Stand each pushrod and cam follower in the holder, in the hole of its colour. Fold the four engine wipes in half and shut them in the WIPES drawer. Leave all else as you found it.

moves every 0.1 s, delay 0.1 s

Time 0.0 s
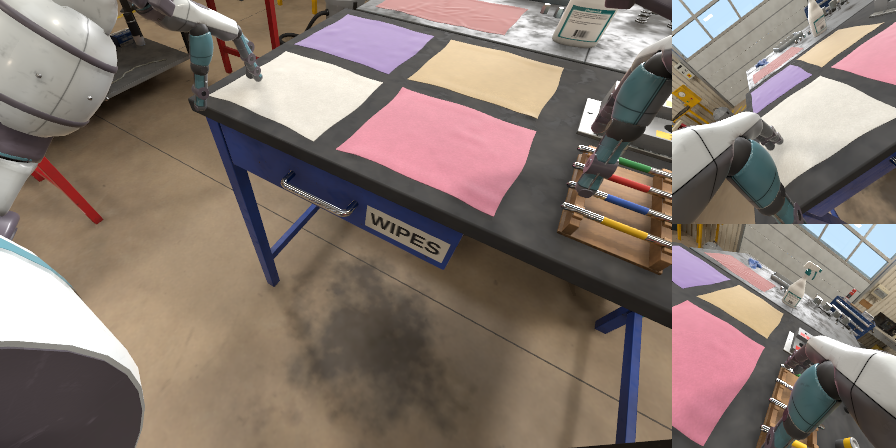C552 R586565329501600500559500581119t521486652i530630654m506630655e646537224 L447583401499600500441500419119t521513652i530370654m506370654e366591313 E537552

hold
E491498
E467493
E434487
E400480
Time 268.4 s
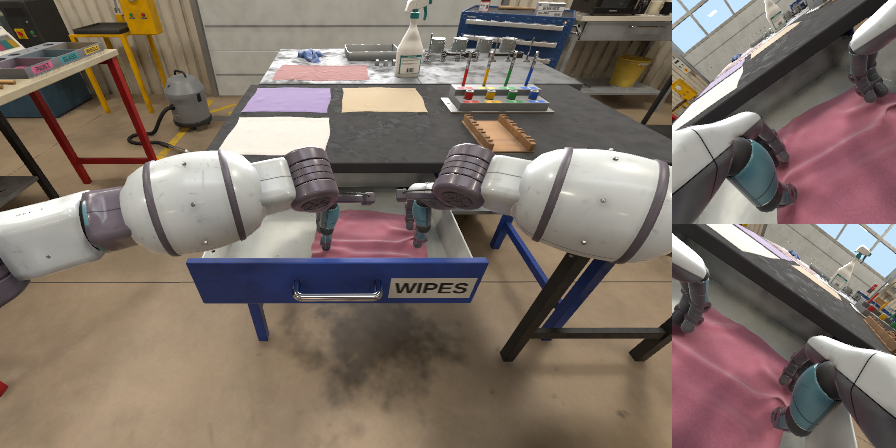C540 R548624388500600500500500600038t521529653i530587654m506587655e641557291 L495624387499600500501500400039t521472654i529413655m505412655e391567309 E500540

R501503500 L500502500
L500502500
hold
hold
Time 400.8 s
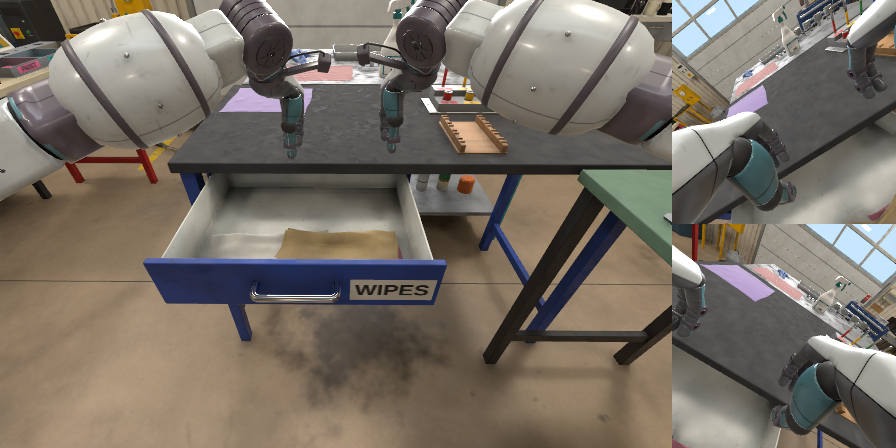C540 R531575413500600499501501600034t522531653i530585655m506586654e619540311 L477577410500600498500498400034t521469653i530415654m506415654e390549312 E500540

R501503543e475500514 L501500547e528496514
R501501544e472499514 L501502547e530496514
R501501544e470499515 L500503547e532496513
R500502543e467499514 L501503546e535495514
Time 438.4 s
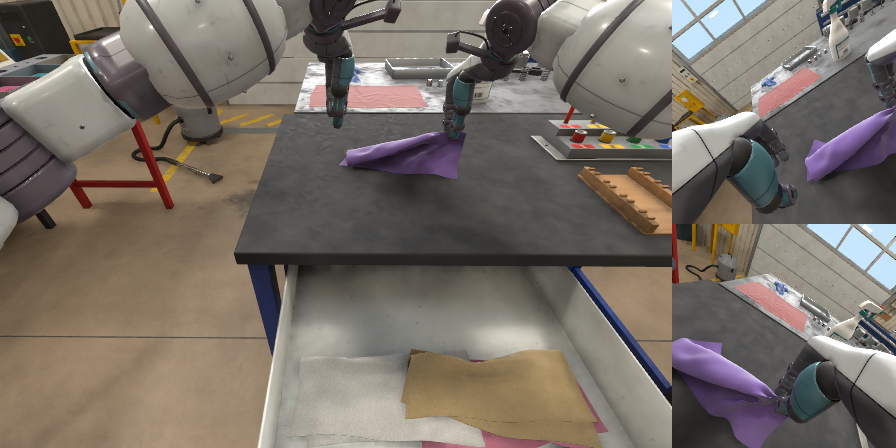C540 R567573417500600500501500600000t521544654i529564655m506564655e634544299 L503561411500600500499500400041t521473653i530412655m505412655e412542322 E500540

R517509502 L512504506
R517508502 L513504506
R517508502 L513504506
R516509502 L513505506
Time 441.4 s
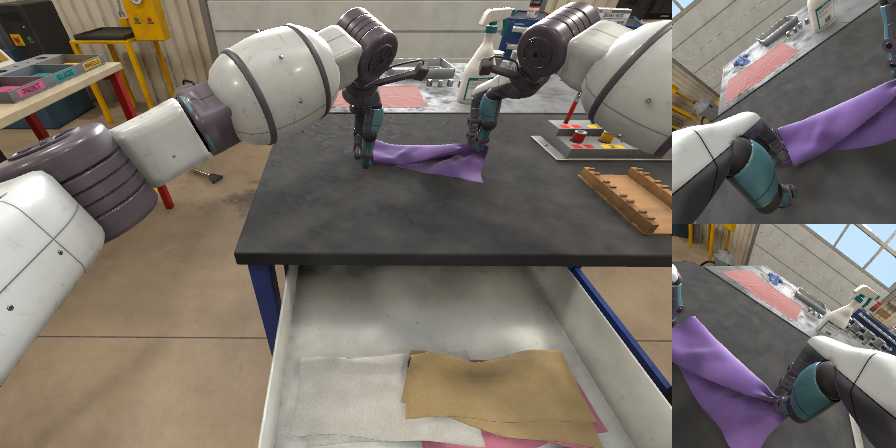C540 R582581418500600500501500600000t521544654i529564655m506564655e640547294 L517587414499599483499483401041t521473653i530412655m505412655e429551326 E500540

hold
L501502500
L501503500
L500504500
L500503501
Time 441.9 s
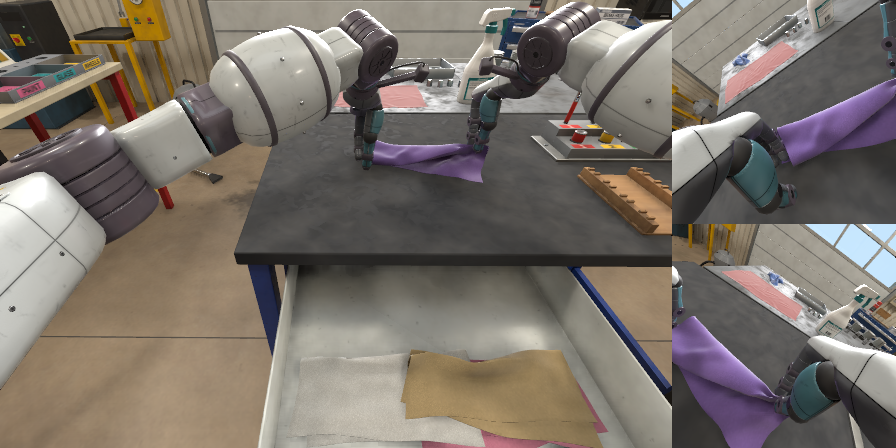C540 R582581418500600500501500600000t521544654i529564655m506564655e640547294 L518588414500599483499483401041t521473653i530412655m505412655e429552326 E500540

L500503500
hold
L500502500
hold
hold
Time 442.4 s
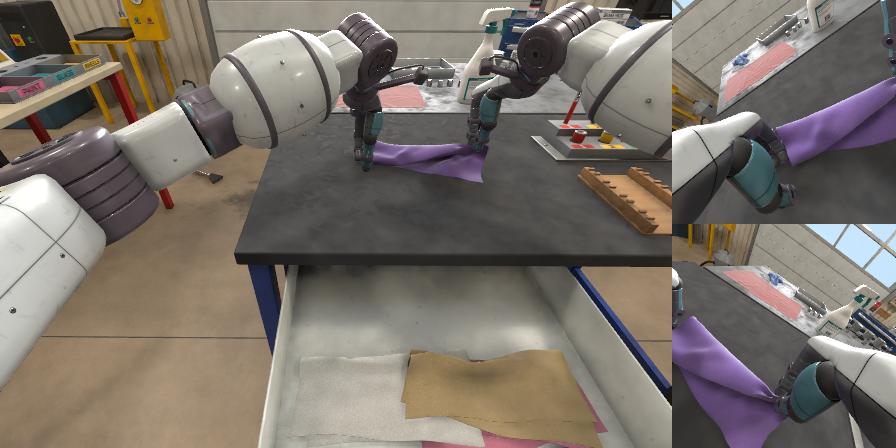C540 R582581418500600500501500600000t521544654i529564655m506564655e640547294 L518589414500599483499483401040t521473653i530412654m505412655e429552326 E500540

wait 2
L500501499i501499500
L500501498
L500502496
L499501494
L499501492
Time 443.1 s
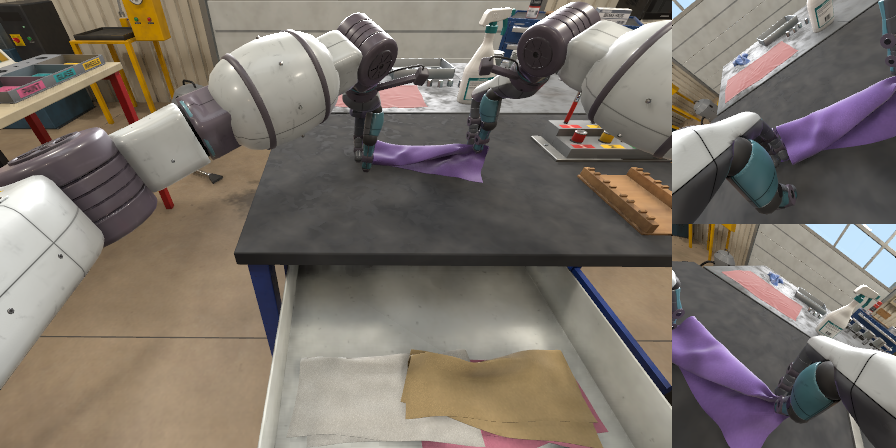C540 R582581418500600500501500600000t521544654i529564655m506564655e640547294 L518589413500599484499484401041t521473653i530410655m505412655e429553326 E500540

L499501491i500502500
L500500489
L500500488i499503500
L500500489
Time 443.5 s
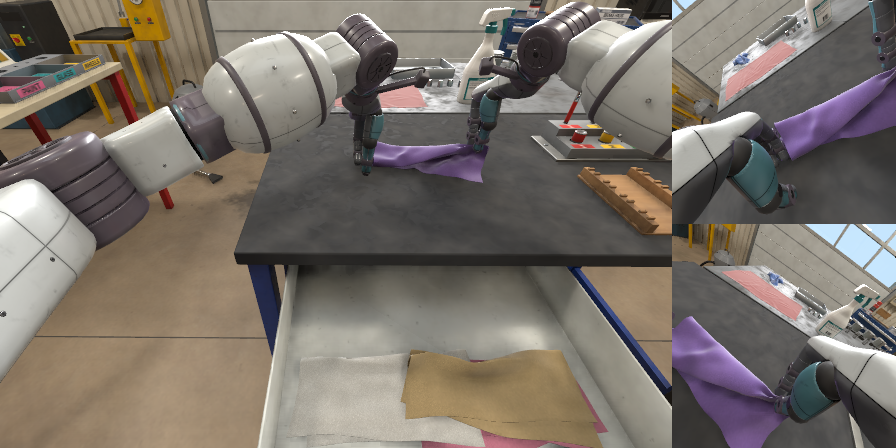C540 R582581418500600500501500600000t521544654i529564655m506564655e640547294 L517589409500599484499484401041t521473653i530411655m505412655e426554325 E500540

L500500489
L500500488
L500500488i500499500
L501501489
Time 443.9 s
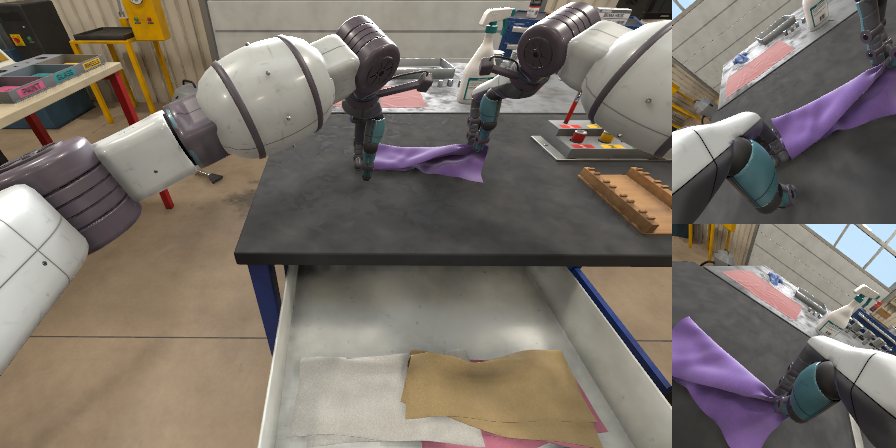C540 R582581418500600500501500600000t521544654i529564655m506564655e640547294 L517589404499599484499484401040t521473653i530413655m505412655e423555324 E500540

L501501489
L500502488
L500502488
L500501488
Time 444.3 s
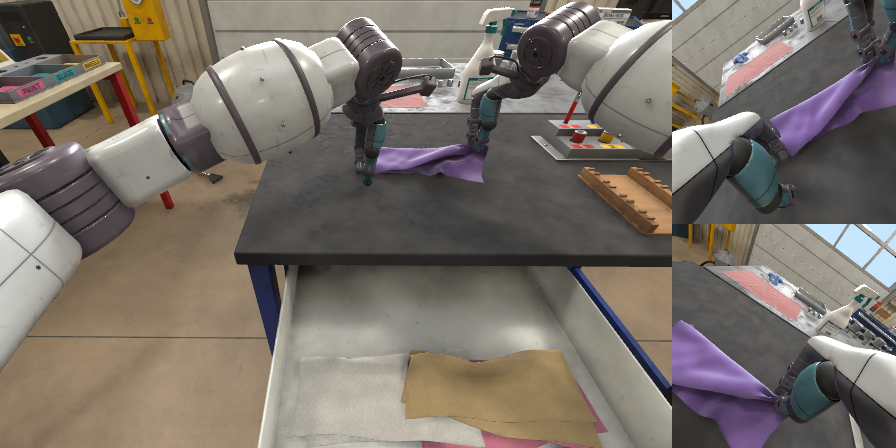C540 R582581418500600500501500600000t521544654i529564655m506564655e640547294 L518589399500599484499484401041t521473653i530410655m505412655e421556324 E500540

L501500488i500502500
L501500489i500503500
L501500489
L500500489i500501500
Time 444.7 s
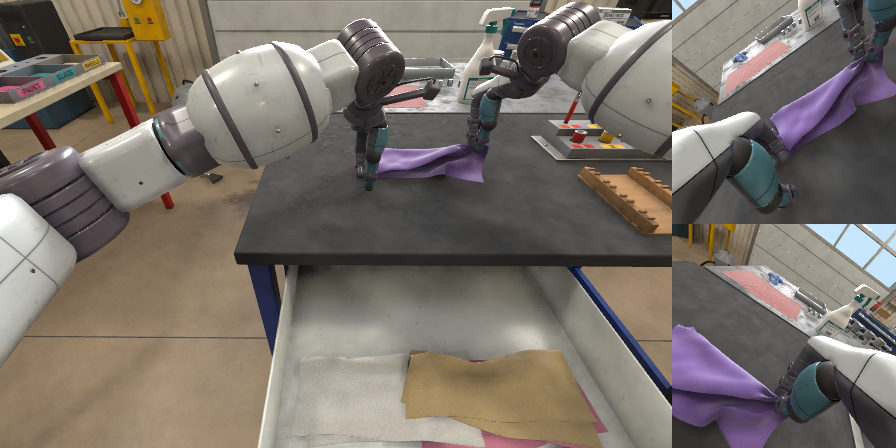C540 R582581418500600500501500600000t521544654i529564655m506564655e640547294 L518589393500599484499484401040t521473653i530413655m505412655e419557323 E500540

L500500490i500499500
L501501493
L501502495
L501502496
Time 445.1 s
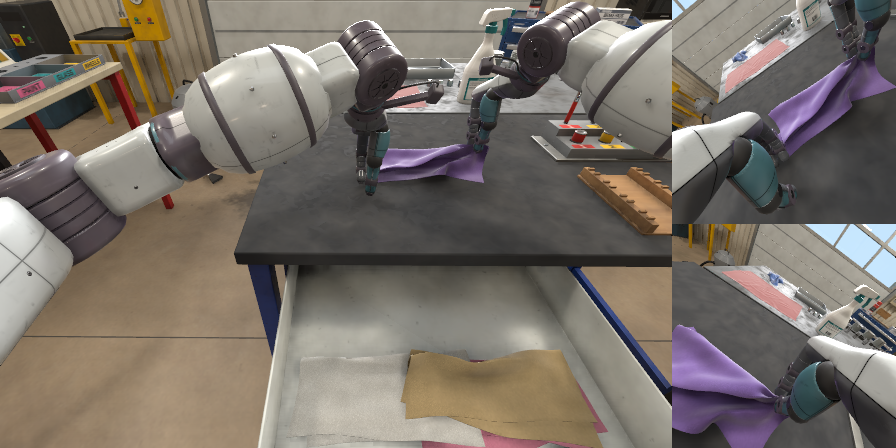C540 R582581418500600500501500600000t521544654i529564655m506564655e640547294 L518589390500599484499484401041t521473653i530411655m505412655e418558323 E500540

hold
Li500502500
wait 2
L500499500500500500500t500504500i501499499m500496500
L501497501i501498499
L501493503501500500500
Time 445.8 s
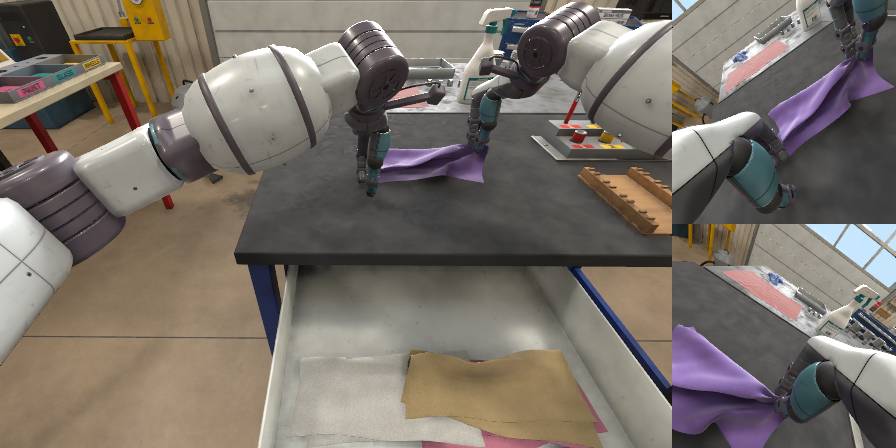C540 R582581418500600500501500600000t521544654i529564655m506564655e640547294 L518588389500599484499484401043t521474653i530411654m505410655e418558322 E500540

L502489505502500500500i500498500
L503487507503500500500
L506488509503500500500
L510492512503500500500
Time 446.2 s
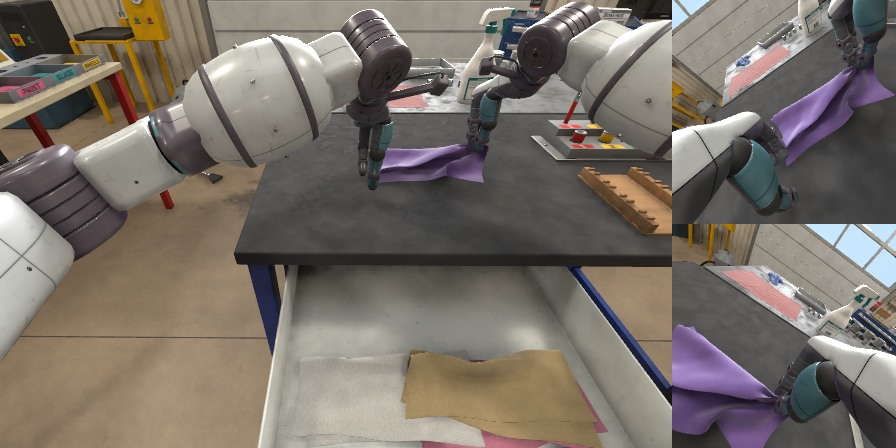C540 R582581418500600500501500600000t521544654i529564655m506564655e640547294 L519585391500599486499486401048t521476653i530408654m505408655e419556323 E500540

L512495514503500500500
L513497515504500500500
L513497514504500500500
L512498514503500500500
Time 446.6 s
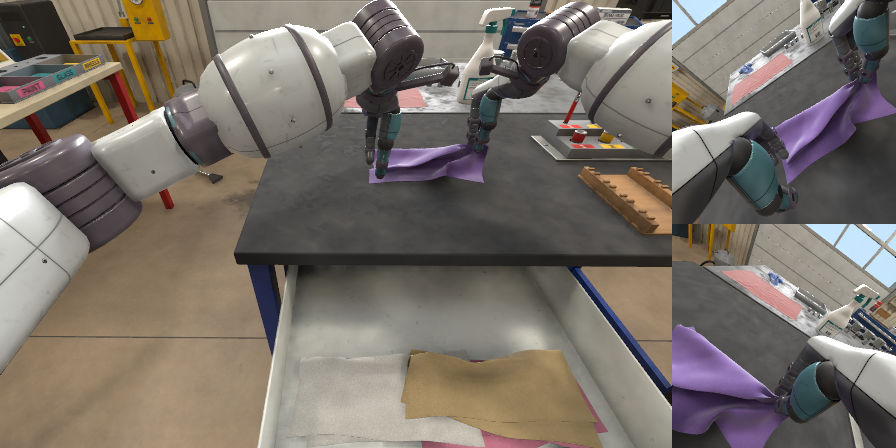C540 R582581418500600500501500600000t521544654i529564655m506564655e640547294 L524582398500600491499491400048t521476653i530408654m505408655e424554325 E500540

L512499514503500500500e512494503
L512502513504500500500
L510505513504500500500
L508511511
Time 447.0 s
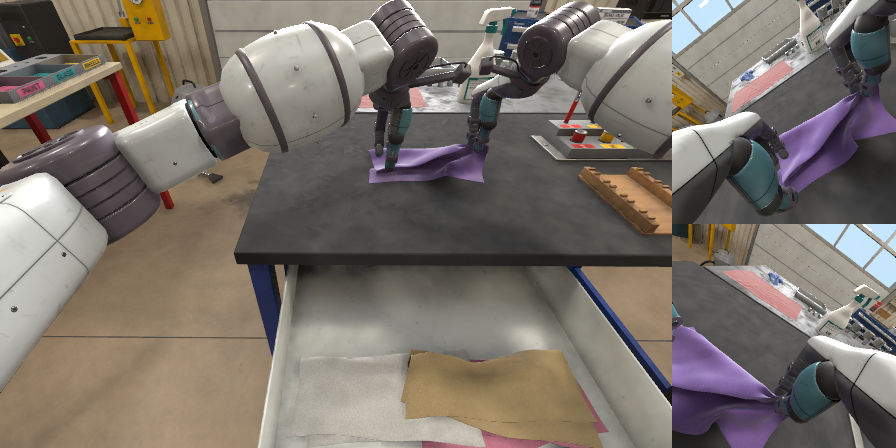C540 R582581418500600500501500600000t521544654i529564655m506564655e640547294 L530582405499600496499496400048t521476653i530408654m505408655e432552326 E500540

L507514508502500499500
L504514504
L501512501501500500500
L499508500
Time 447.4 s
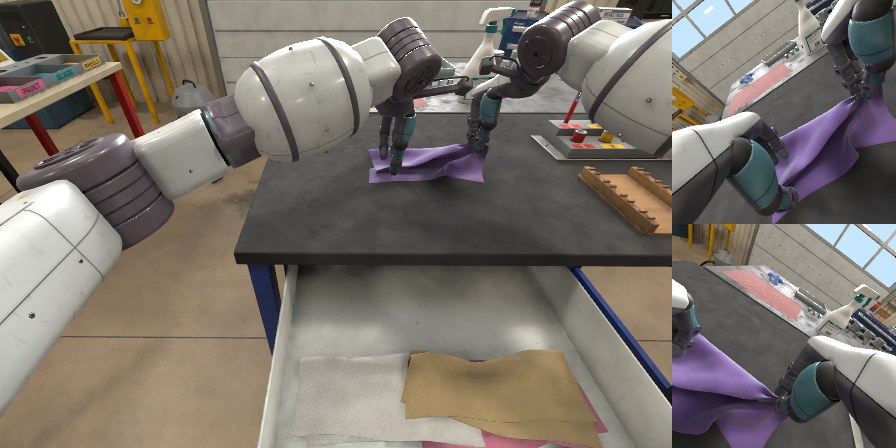C540 R582581418500600500501500600000t521544654i529564655m506564655e640547294 L532587407500600498499498400048t521476653i530408654m505408655e433555326 E500540

L500505500
L500502500
hold
hold
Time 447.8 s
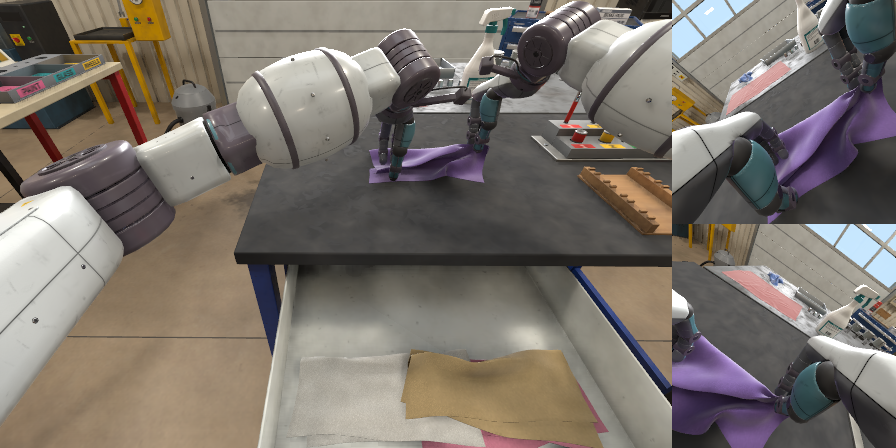C540 R582581418500600500501500600000t521544654i529564655m506564655e640547294 L532589408500600498499498400048t521476653i530408654m505408655e433556326 E500540

L500500500
L500501500
L500503500
L500503500
L500503500
hold
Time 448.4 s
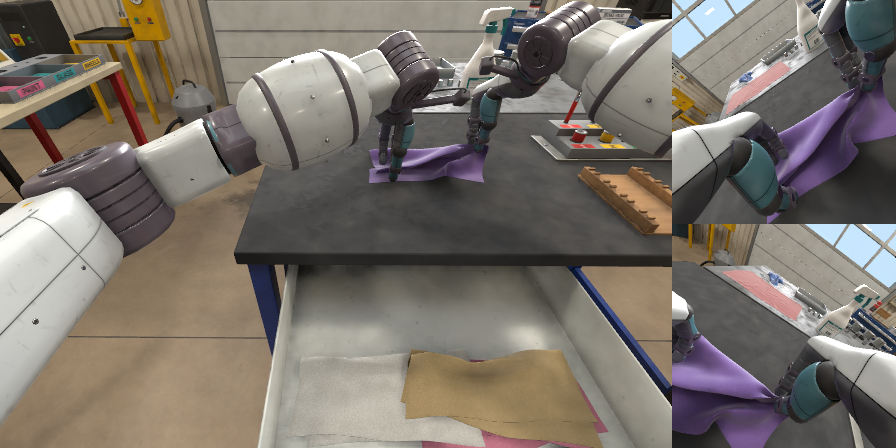C540 R582581418500600500501500600000t521544654i529564655m506564655e640547294 L532590408500600499499499400048t521476653i530408654m505408654e433557326 E500540

hold
Lm501500500
hold
L500503500
Li499499501
Lm500499501
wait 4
L499503500500500500500m500499500
hold
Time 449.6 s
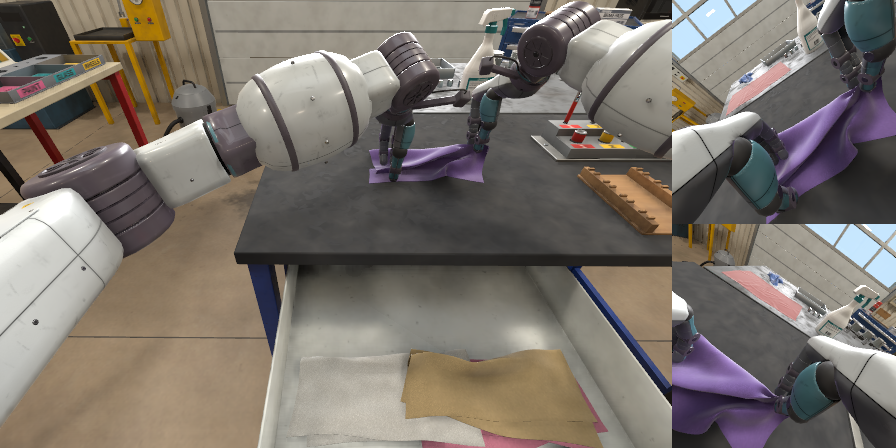C540 R582581418500600500501500600000t521544654i529564655m506564655e640547294 L532590408500600499499499400048t521476653i530408655m506408655e433557326 E500540

L500504500500500500500i500499500
hold
L499503501
hold
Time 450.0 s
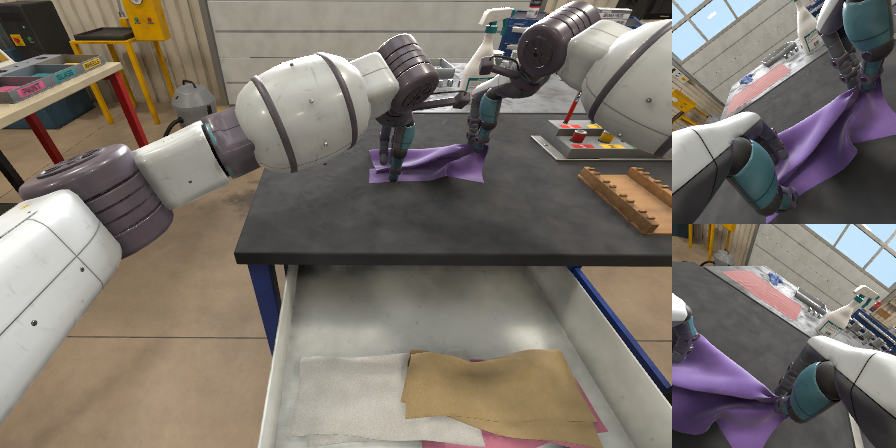C540 R582580418500600500501500600000t521544654i529564655m506564655e640547294 L532590408500600500499500400048t521476653i530408655m506408654e433557326 E500540

hold
hold
L500503500t500504500i500495499m499495500
L500504499501500500500t500508500i500490499m499490500
L499503498t500513500i500485499m499485500
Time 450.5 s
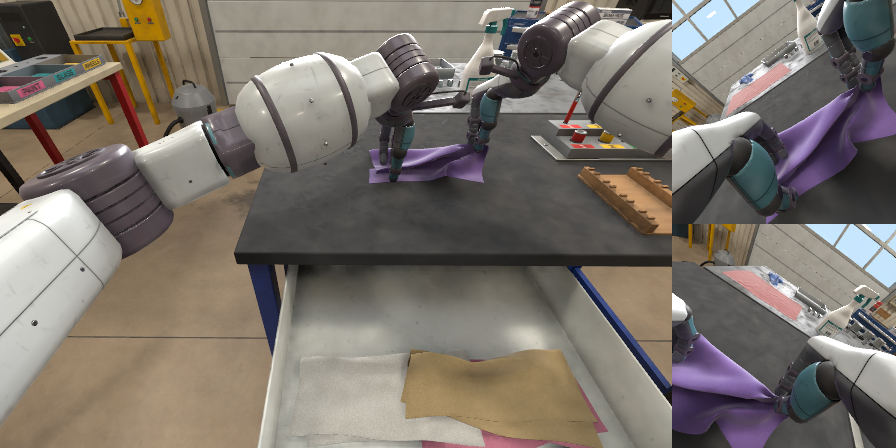C540 R582581418500600500501500600000t521544654i529564655m506564655e640547294 L532590407500600501499501400053t521478653i530404654m505405654e432558326 E500540

L499503497t501518500i500486500m500482500
L500504496t500522500i500490501m500482500
L500504496t500523499i500492501m501481499
L500503497t500522498i500493501m501482499
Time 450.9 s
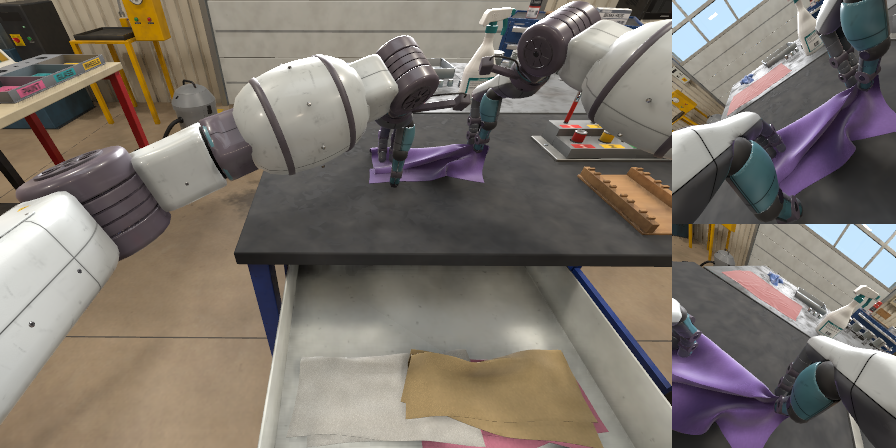C540 R582581418500600500501500600000t521544654i529564655m506564655e640547294 L532590406500600501499501400085t522495653i530390654m505389654e432558326 E500540

L500503498t500509499i500495500m501484499
L501503497t500497500
L500503497t500491502m500497500
L500503497t500494502m500498501
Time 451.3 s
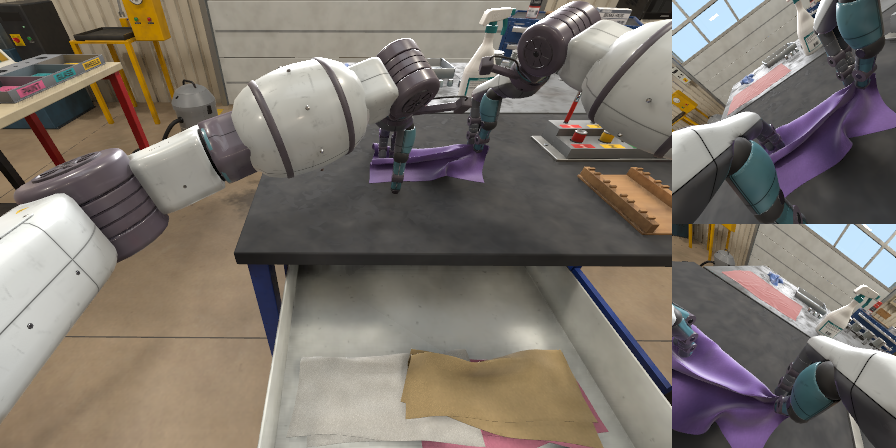C540 R582581418500600500501500600000t521544654i529564655m506564655e640547294 L532591405500600502499502400108t522507652i529383655m506373653e431558325 E500540

L500504497t500490502i500505501m500506502
L500504497t500486502i500508501m500509502
L500504496t500485501i500510501m500511501
L500505496
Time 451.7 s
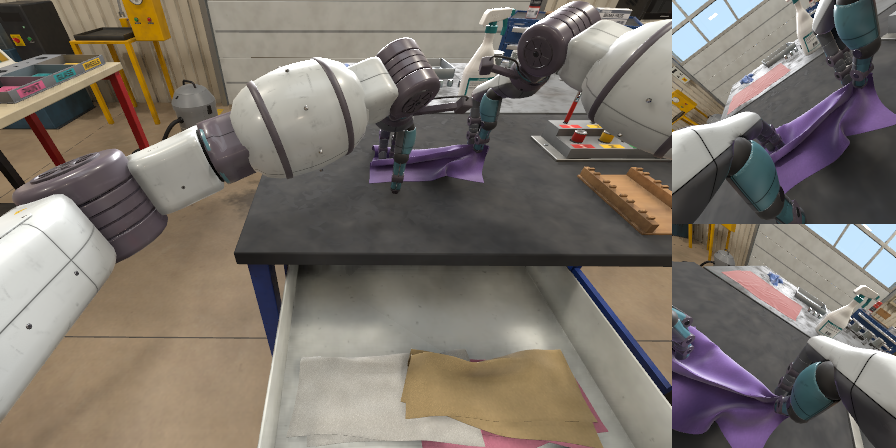C540 R582581418500600500501500600000t521544654i529564655m506564655e640547294 L532590404500600501499501400099t522500654i529387655m506375654e430559325 E500540

L500505497
L500505498t500490500i500504500m500504500
L500505498t500505499i500492499m499503500
L500505498t500507499i501490499m499503500
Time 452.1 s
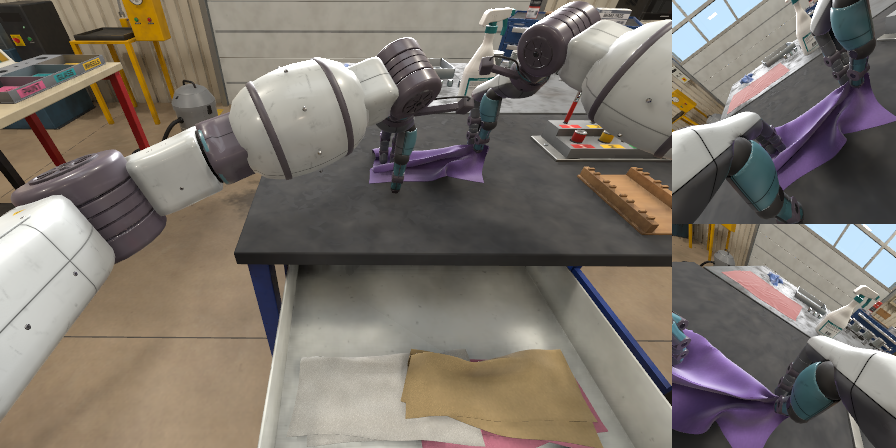C540 R582581418500600500501500600000t521544654i529564655m506564655e640547294 L532590402500600501499501400087t521494654i529390655m506382655e430559325 E500540

L499504499t500510499i501490499m499503500
Lt500510499i500498500
Lt500504499m500504500
Lt500499500i500502500
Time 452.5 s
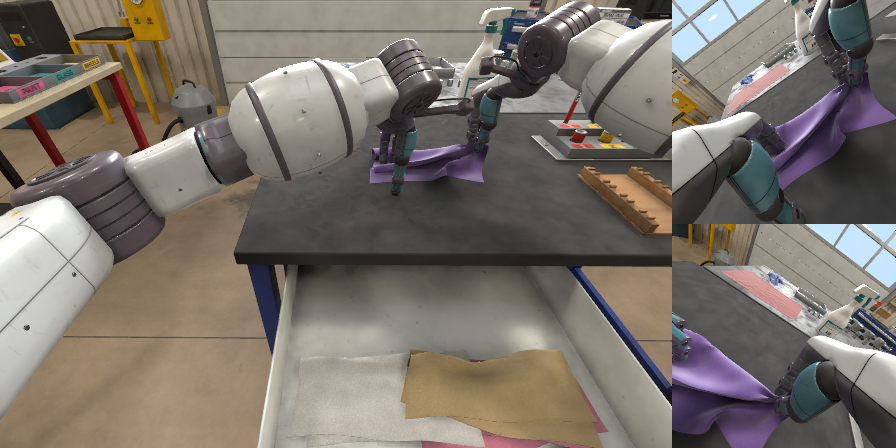C540 R582581418500600500501500600000t521544654i529564655m506564655e640547294 L532590402500600502498502400100t521503653i530383655m506382654e429559325 E500540

Lt500497500
Lt500497501i500501500
L500500500500500500500t500494501i500502500m500505501
Lt500491500i500506500m500508500
L500499501499499500500t500488500i500509500m500509500
L500499502t500488500i500511500m500510500
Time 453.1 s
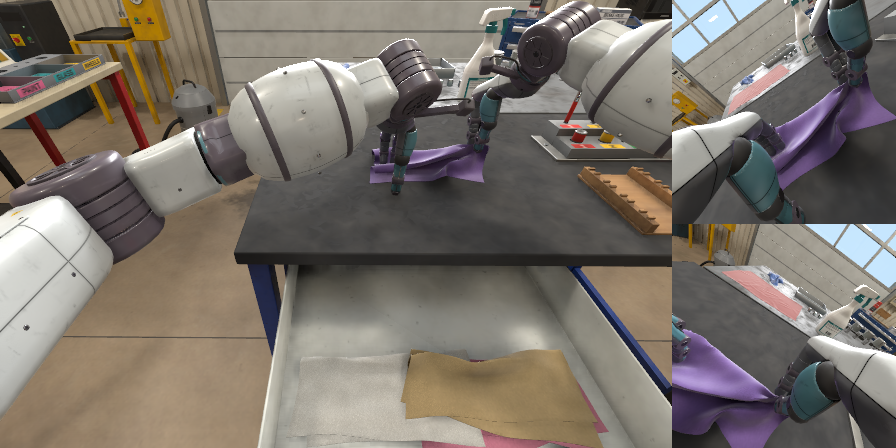C540 R582581418500600500501500600000t521544654i529564655m506564655e640547294 L532590402500600501499501400089t521498653i530387655m506388654e430559325 E500540

L500499503t500489500i500511500m500511500
L500499503t500489500i500511500m500511500
L500499503t500490500i500511500m500511500
L500500504t500490500i500511500m500506500
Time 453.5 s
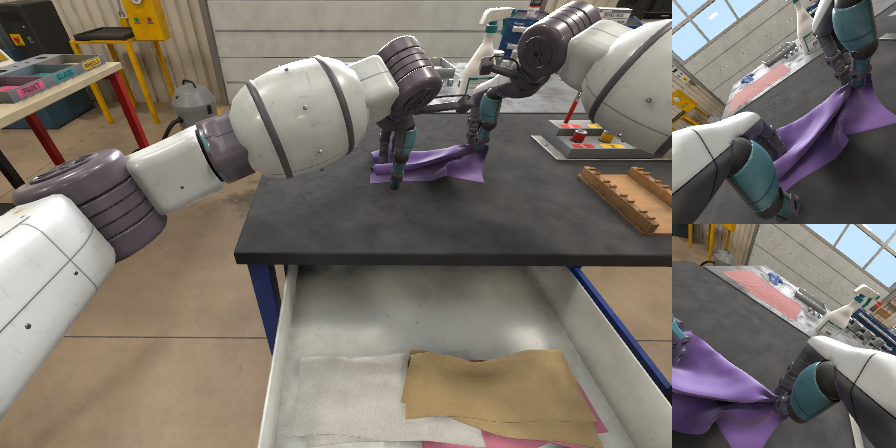C540 R582581418500600500501500600000t521544654i529564655m506564655e640547294 L532590403500600501499501400065t521485653i530399655m506400654e430559325 E500540

L500500504t500492500i500505500m500505500
L500500504t500498500i500504500m500504500
L500500504t500498500
L500500503i500504500m500501500
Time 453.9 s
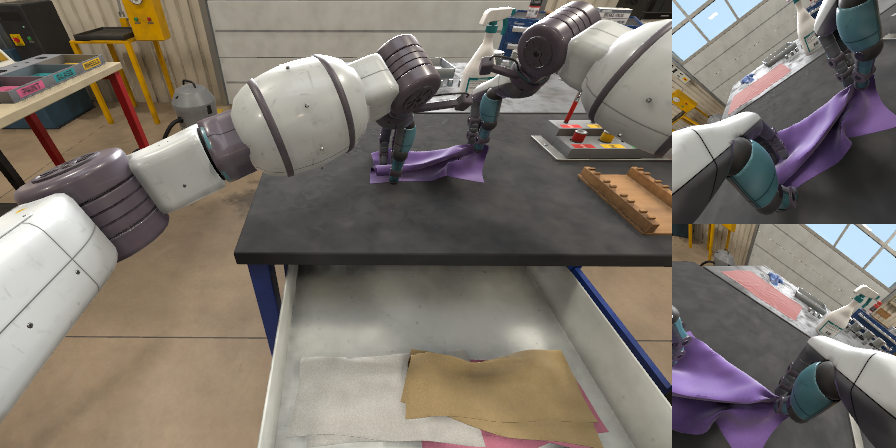C540 R582581418500600500501500600000t521544654i529564655m506564655e640547294 L532589404500600501499501400047t521475653i530408655m506408654e431558325 E500540

L500500503t499500500i500501500m500501500
L500500504t500499500i500501500
L501500504i500499500
L501500504
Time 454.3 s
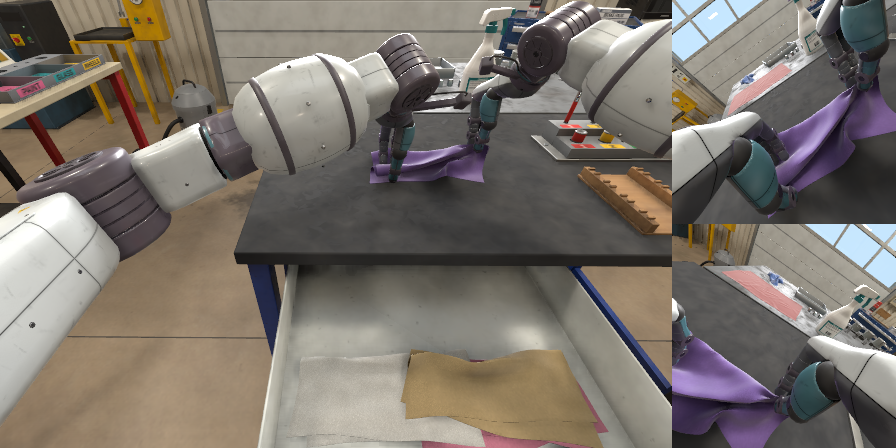C540 R582581418500600500501500600000t521544654i529564655m506564655e640547294 L532589406500600501499501400045t521475653i530411655m506410654e432558325 E500540

L500500504
L499500504
L500500503
L500500503
